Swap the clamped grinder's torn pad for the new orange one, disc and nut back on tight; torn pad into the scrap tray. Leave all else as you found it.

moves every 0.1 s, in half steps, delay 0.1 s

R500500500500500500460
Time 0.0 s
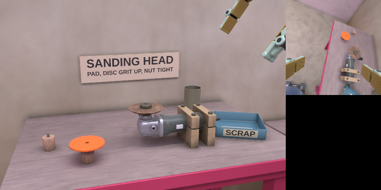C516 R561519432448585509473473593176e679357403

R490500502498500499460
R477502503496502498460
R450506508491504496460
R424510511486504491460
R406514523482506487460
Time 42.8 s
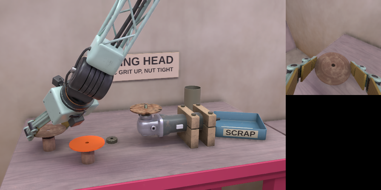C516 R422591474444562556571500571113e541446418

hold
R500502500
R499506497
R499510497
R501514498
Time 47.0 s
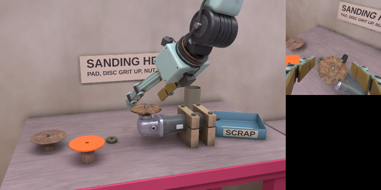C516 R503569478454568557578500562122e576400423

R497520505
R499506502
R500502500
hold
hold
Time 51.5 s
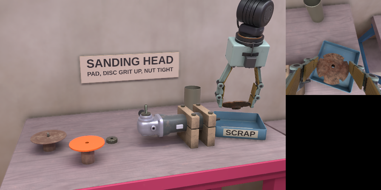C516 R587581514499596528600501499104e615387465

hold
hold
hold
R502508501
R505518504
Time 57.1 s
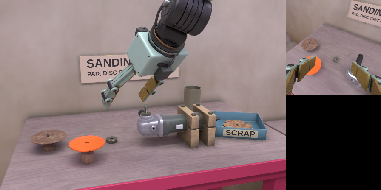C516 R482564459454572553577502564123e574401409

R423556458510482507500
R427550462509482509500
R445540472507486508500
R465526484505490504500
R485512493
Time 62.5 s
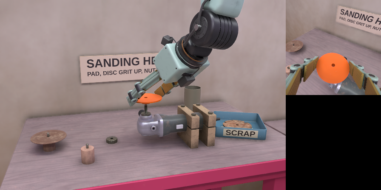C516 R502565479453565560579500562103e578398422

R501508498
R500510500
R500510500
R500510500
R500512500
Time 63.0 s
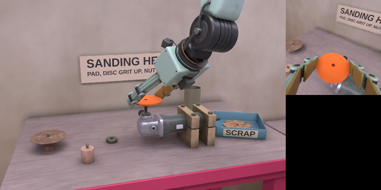C516 R502567479453565560579500562103e576400422

R500512500
R501512498
R501510498
R500510500
R500510500
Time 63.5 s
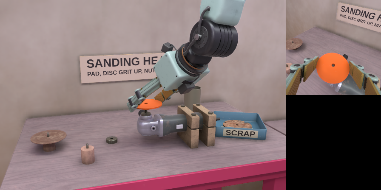C516 R502570479453565560579500562103e574402422

R500512500
R500512500
R500512500
R500510500
hold
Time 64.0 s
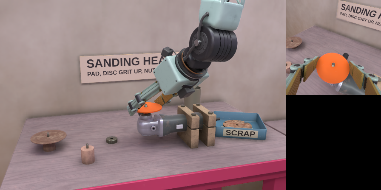C516 R502574479453565560579500562103e571405423

hold
R500500500500500500519
hold
hold
hold
hold
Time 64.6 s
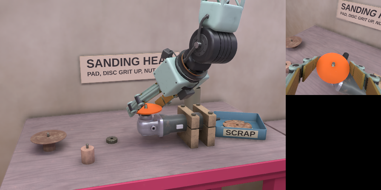C516 R502574479453564560579500562120e571405423

hold
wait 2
R503490499
R502478496
R497462492
R485454489500500500509
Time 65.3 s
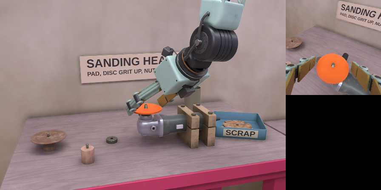C516 R502571478453564560579500562122e575402422

R459458488500498500500
R433472489500496500500
R409486491502496501500
R399494489502496501500
R398508488501494503500
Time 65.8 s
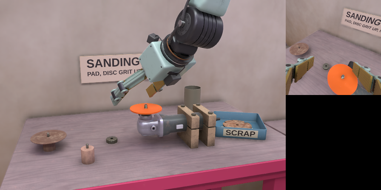C516 R489563476452564560578500563131e576400419

R397520490
R399528489502492505500
R399534489503492503500
R403536491503492503500
R399536489500492504500
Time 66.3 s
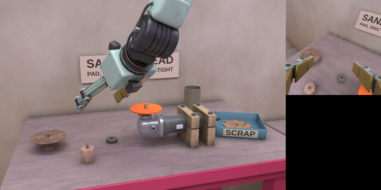C516 R460569473450564558575499566131e561416416

R399536489500492504500
R401536490500492504500
R405536491502492505500
R413532493502492505500
R434526494
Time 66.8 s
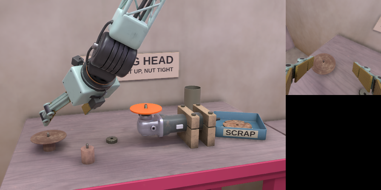C516 R434579470447563557572499569131e548432415

R458514496
R478504499500496504500
hold
hold
hold
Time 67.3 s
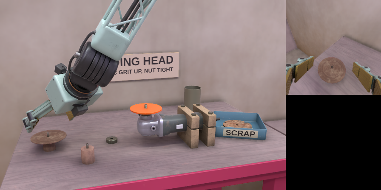C516 R426582469444562556571500571131e546437415

R498510504
R495522506
R488538512
R482548516
R484552517
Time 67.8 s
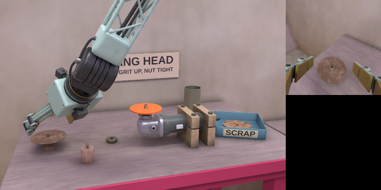C516 R425586470444562555570500571131e544440416

R488546512
R492530507
R496518505
R499508502
hold
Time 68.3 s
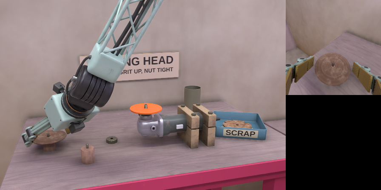C516 R421596473444562555570500571131e539449418

hold
hold
R500500500500500500481
hold
hold
hold
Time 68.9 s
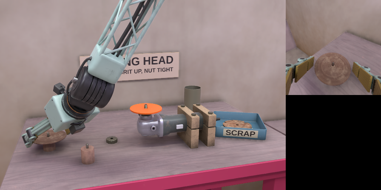C516 R421596473444562555570500571120e539450419

hold
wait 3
R500494500
R500486500
R501472498
R503464499
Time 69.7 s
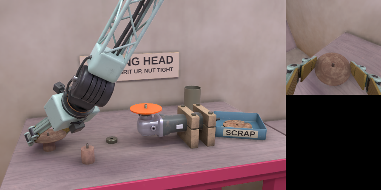C516 R421594473444561555570500571113e540447418

R515458500
R530456503500502500497
R553458505500502500496
R576462507500504500508
R592464510501506498500
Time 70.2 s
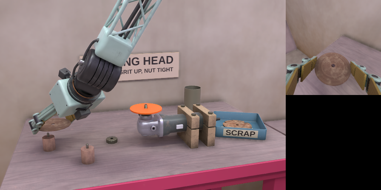C516 R430583474444561556571501571110e547434419

R597466509499506497500
R600464508499508497500
R601464509500508496500
R599466510502508496500
R600466513502508496500
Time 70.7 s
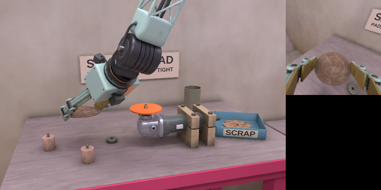C516 R456574475445561557573501568112e560417419

R601468511500508496500
R601470509500508496500
R601478509499508497500
R601486509501508498500
R601494511501508498500
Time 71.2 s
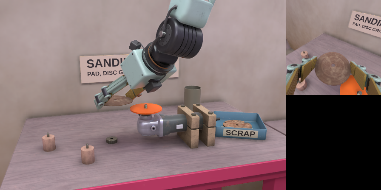C516 R483566478448561559576502565112e572404421

R592502510502508496500
R571512508
R546518506501506498500
R524520505
R508514502
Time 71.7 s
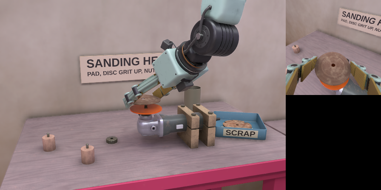C516 R501568480450561561578501562112e574402422

R500508500
R500504500499502497500
hold
hold
R501504498
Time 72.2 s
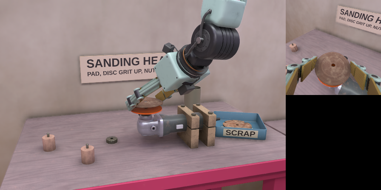C516 R502569480451562562579500561112e573403422

R501508498
R501514498
R500518500
R500518500
R500514500
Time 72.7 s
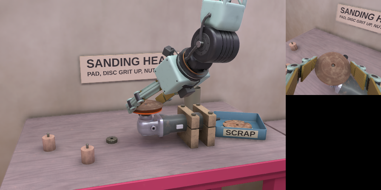C516 R502572479452562562579500562112e571406422

R500506500
hold
hold
R500500500500500500517
hold
hold
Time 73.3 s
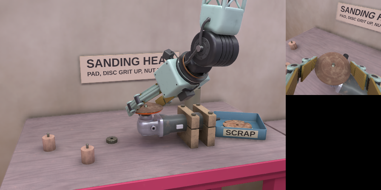C516 R502573479452562562579500561113e570406422

hold
hold
hold
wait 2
R501488498
R502476496500500500460
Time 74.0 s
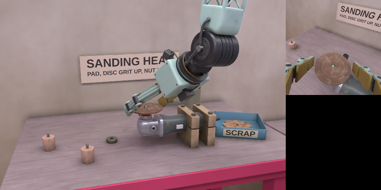C516 R502573479452562562579500562129e570406422

R501460494497498497460
R493456497494498493460
R475464506487496485500
R458482514481494480460
R453492516478494481460
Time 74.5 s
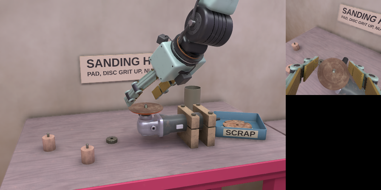C516 R499564479455569557577498563096e579398422

R457496513479494484500
R462498511483494485500
R469500510485494489500
R474498508488494492500
R478498510490496493500
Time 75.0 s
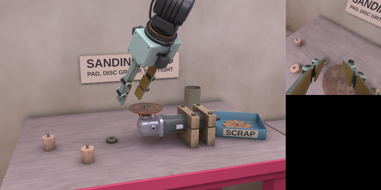C516 R488564483465583543574497567064e583396429

R479500508491496491500
R480502506491496491500
R480502506491496491500
R481504509491496491500
R481508509489496491500
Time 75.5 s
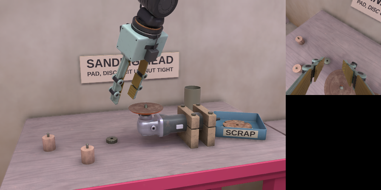C516 R483564485471589534572496569064e580399433

R481514507487496490500
R480522506487494490500
R478532505484494486500
R477542507480494482500
R474552508477492478500
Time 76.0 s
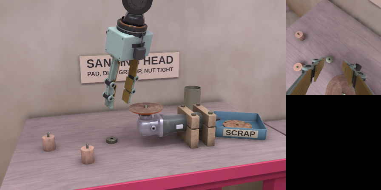C516 R477571487483596521568497573064e573408441

R474558508473490477500
R475562506474492479500
R479566508479494484500
R487558505487496490500
R495544502495498497500
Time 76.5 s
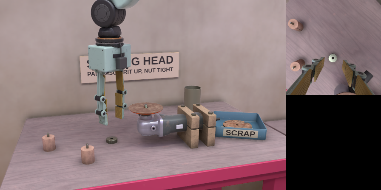C516 R471587488501600501563499577064e558431452

R500524500
hold
hold
R500498500500500500500
R499500502
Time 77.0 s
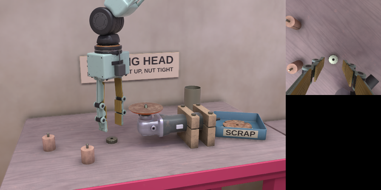C516 R471590488500600500563500578064e557433453

R499502502500500500492
R502508501
R500520500
R499536502
R497544501
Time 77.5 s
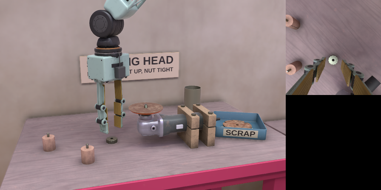C516 R471594488500600500563500578056e556435454

R499544502
R500536500
R500522500
R500514500
hold
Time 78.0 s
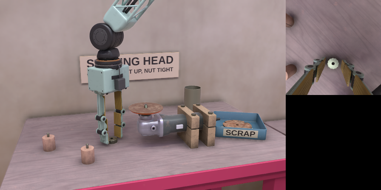C516 R471602489500600500563500578056e553440455

hold
hold
R500500500500500500481
hold
hold
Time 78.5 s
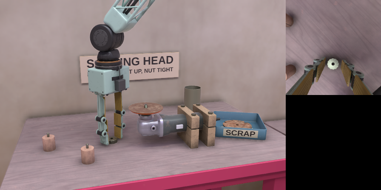C516 R471603489500600500563500578051e553440455

hold
hold
hold
R500500500500500500496
hold
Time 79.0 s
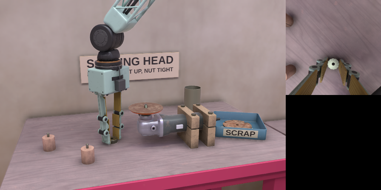C516 R471603489500600500563500578039e553440455

hold
R500490500
R503476499
R508450497
R511428496500498500500
R518408495
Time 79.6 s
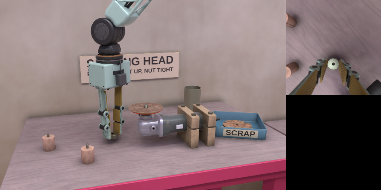C516 R472593488499600501563500578039e557433454

R525400494499498497500
R528396493499496497500
R530398492
R543414489497498497500
R558432485497498497500
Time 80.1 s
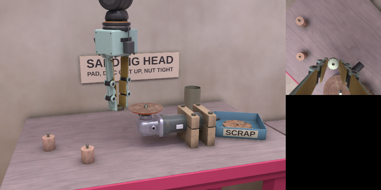C516 R480567486499600501561500579039e570414449

R578458479499496497500
R589478475
R578496479499498497500
R558508485
R531516490
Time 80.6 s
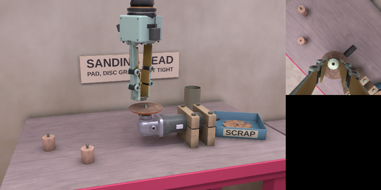C516 R499562481498600501559501581039e582401445

R511514496
R500508500
hold
hold
R501500498
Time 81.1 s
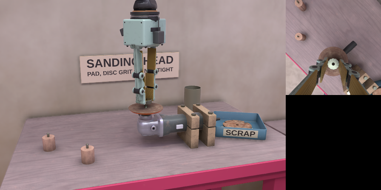C516 R501564480500600500559500581039e582401446

R501502498
R501504498
R500506500
R500506500
R500508500
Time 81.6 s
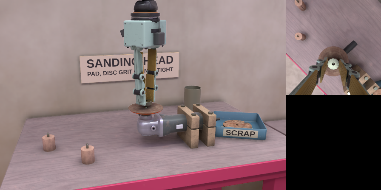C516 R501566480500600500559500581039e582401446

R500508500
R500508500
R500506500
R500504500
hold
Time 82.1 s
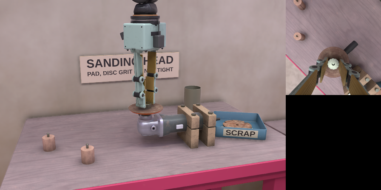C516 R501567480500600500559500581039e581402446

hold
R500502500500534500500
R500502500500568500500
R500502500500582500500
R500502500500582500500
R500502500500582500500
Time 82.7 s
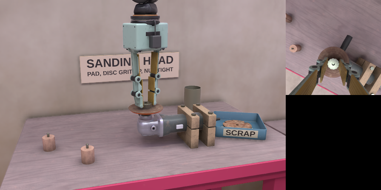C516 R501567480500600500589500545039e581402446

R500502500500584500500
R500502500500584500500
R498502499500582500500
R498502499500582500500
R498502499500582500500
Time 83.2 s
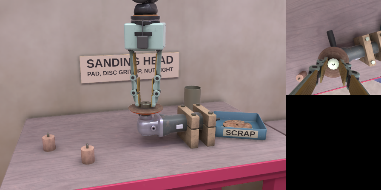C516 R502567480500600500595500470039e581402446

R498502499500582500500
R498502499500582500500
R498502499500582500500
R498502499499582502500
R498502499499582502500
